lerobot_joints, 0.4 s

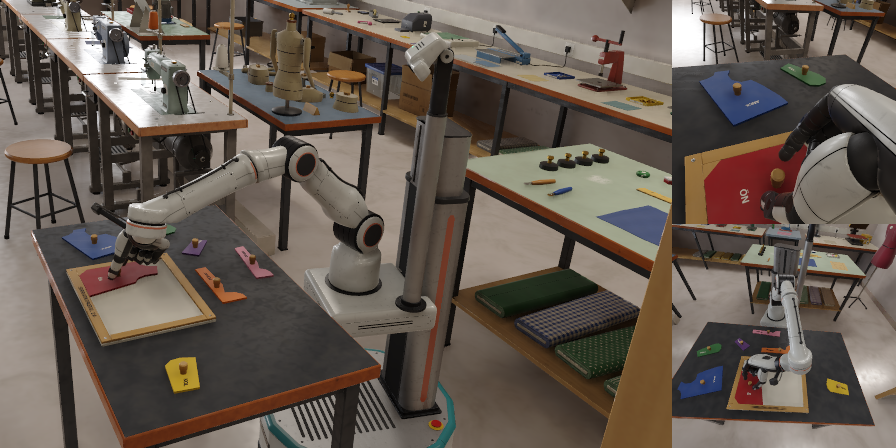R joints -23 39 68 -82 113 117, 728 66 842, 40 -26 -88, -44 -90 6, 26, tips 21 34 177, 21 99 178, 9 63 100, -14 59 90, -30 55 83. Torso joints 294. Base. Camera 753 1751 1711, -31 -86 -40, -95 30 8
{"j1.pos": -23.1, "j2.pos": 39.0, "j3.pos": 67.6, "j4.pos": -81.8, "j5.pos": 112.5, "j6.pos": 117.3, "grip.pos": 19, "thumb_x.pos": 21.0, "thumb_y.pos": 33.7, "thumb_z.pos": 176.7, "index_x.pos": 21.1, "index_y.pos": 99.1, "index_z.pos": 177.7, "middle_x.pos": 9.1, "middle_y.pos": 62.9, "middle_z.pos": 99.9, "ring_x.pos": -14.4, "ring_y.pos": 58.6, "ring_z.pos": 89.8, "little_x.pos": -30.5, "little_y.pos": 55.3, "little_z.pos": 82.6, "t1.pos": 293.7, "forward.pos": 0.0, "left.pos": 0.0, "turn_left.pos": 0.0}

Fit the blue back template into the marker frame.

{"j1.pos": -22.9, "j2.pos": 38.1, "j3.pos": 66.0, "j4.pos": -83.3, "j5.pos": 115.0, "j6.pos": 114.1, "grip.pos": 19, "thumb_x.pos": 21.2, "thumb_y.pos": 33.9, "thumb_z.pos": 176.9, "index_x.pos": 21.4, "index_y.pos": 98.3, "index_z.pos": 177.6, "middle_x.pos": 8.8, "middle_y.pos": 62.6, "middle_z.pos": 104.8, "ring_x.pos": -14.4, "ring_y.pos": 57.5, "ring_z.pos": 92.9, "little_x.pos": -30.1, "little_y.pos": 55.4, "little_z.pos": 84.9, "t1.pos": 293.7, "forward.pos": -0.1, "left.pos": 0.1, "turn_left.pos": 0.0}
